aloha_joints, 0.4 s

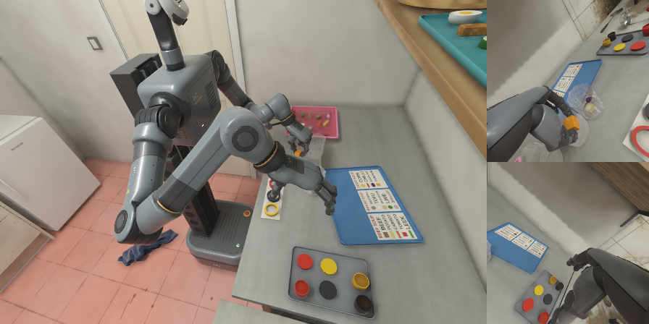R joints 11 66 17 129 67 -93 27, 500 -362 365, 1 0 -100, 100 8 1, 96, tips 17 -13 122, 29 106 123, 6 107 125, -18 107 121. L joints 15 23 -43 126 6 -88 37, 478 36 144, 1 1 -100, -95 32 0, 8, tips 16 -29 123, 25 -63 124, 6 -45 64, -14 -43 56. Torso joints 700. Base. Camera 503 -676 780, -27 67 -69, 96 25 -13
[0.270, 0.408, -0.753, 2.195, 0.113, -1.540, 0.641, 0.09, 0.016, -0.029, 0.123, 0.025, -0.063, 0.124, 0.006, -0.045, 0.064, -0.014, -0.043, 0.056, 0.188, 1.148, 0.300, 2.245, 1.169, -1.631, 0.478, 1.00, 0.017, -0.013, 0.122, 0.029, 0.106, 0.123, 0.006, 0.107, 0.125, -0.018, 0.107, 0.121, 0.700, 0.000, 0.000, 0.000]

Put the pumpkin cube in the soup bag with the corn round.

[0.484, 0.305, -0.765, 1.893, 0.278, -1.390, 0.495, 0.00, 0.018, -0.036, 0.121, 0.025, -0.056, 0.123, 0.006, -0.045, 0.064, -0.013, -0.043, 0.056, 0.186, 1.147, 0.303, 2.248, 1.170, -1.632, 0.480, 1.00, 0.017, -0.013, 0.122, 0.029, 0.106, 0.124, 0.006, 0.107, 0.125, -0.018, 0.107, 0.121, 0.700, 0.000, 0.000, 0.000]
